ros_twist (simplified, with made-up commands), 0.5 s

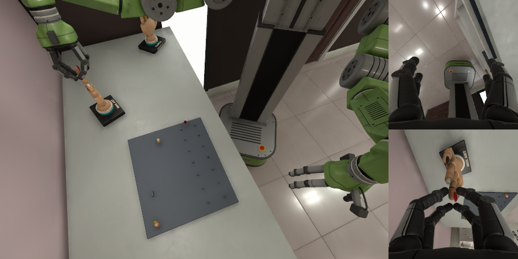R 418 -695 225, 28 11 -95, -56 82 -7, 13, tips 19 -16 147, 18 13 147, -18 7 147, -18 -9 147. L 562 105 101, 0 0 -100, 0 -100 0, 126, tips 18 74 147, 18 -74 147, -18 -74 147, -18 74 147. Base. Camera 752 -218 638, -47 -13 -87, -24 97 -1

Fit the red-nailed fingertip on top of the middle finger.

right_twist: {linear: {x: -0.005, y: 0.004, z: 0.057}, angular: {x: 0.03, y: 0.05, z: 0.28}}
right_gripper: {position: 0.022}
right_thumb: {thumb_x: 0.000, thumb_y: -0.005, thumb_z: 0.000}
right_index: {index_x: 0.000, index_y: 0.010, index_z: 0.000}
right_middle: {middle_x: 0.000, middle_y: 0.021, middle_z: 0.000}
right_ring: {ring_x: 0.000, ring_y: -0.017, ring_z: 0.000}
left_twist: {linear: {x: 0.000, y: 0.000, z: 0.000}, angular: {x: 0.00, y: 0.00, z: 0.00}}
left_gripper: {position: 0.126}
left_thumb: {thumb_x: 0.000, thumb_y: 0.000, thumb_z: 0.000}
left_index: {index_x: 0.000, index_y: 0.000, index_z: 0.000}
left_middle: {middle_x: 0.000, middle_y: 0.000, middle_z: 0.000}
left_ring: {ring_x: 0.000, ring_y: 0.000, ring_z: 0.000}
cmd_vel: {linear: {x: 0.000, y: 0.000}, angular: {z: 0.000}}
